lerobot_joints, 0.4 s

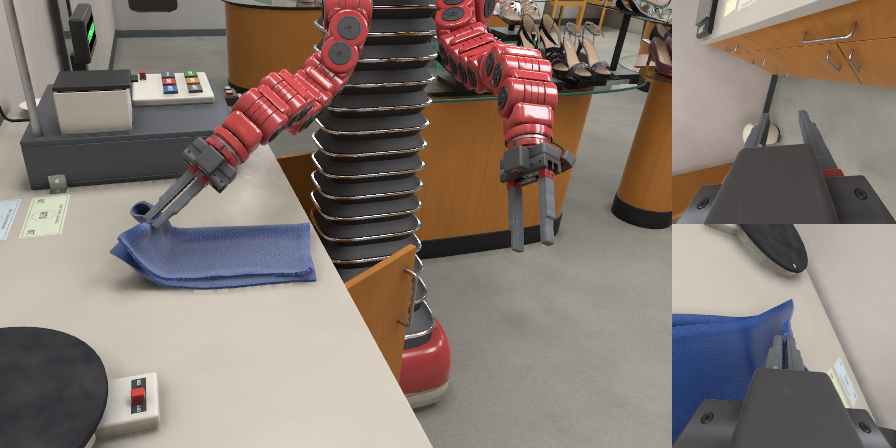R joints 13 10 20 22 -4 -26 0, 601 -621 81, 38 -77 -52, -48 -64 60, 4. L joints -55 20 24 9 27 -19 -60, 817 -105 98, 70 -27 -66, -71 -35 -61, 39. Torso joints 727. Camera 1395 -595 501, -83 28 -49, 29 96 4
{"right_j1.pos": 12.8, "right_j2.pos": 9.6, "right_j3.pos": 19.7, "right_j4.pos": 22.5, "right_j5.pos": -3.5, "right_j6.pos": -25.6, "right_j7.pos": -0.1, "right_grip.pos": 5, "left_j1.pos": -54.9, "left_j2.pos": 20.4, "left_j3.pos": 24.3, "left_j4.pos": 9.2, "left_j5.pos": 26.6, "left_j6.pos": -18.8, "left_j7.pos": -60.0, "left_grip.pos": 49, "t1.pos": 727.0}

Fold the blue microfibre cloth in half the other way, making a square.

{"right_j1.pos": -5.9, "right_j2.pos": 7.6, "right_j3.pos": 20.8, "right_j4.pos": 23.0, "right_j5.pos": -24.1, "right_j6.pos": -29.6, "right_j7.pos": 10.0, "right_grip.pos": 0, "left_j1.pos": -55.0, "left_j2.pos": 20.4, "left_j3.pos": 24.3, "left_j4.pos": 9.2, "left_j5.pos": 26.6, "left_j6.pos": -18.8, "left_j7.pos": -59.9, "left_grip.pos": 49, "t1.pos": 727.0}
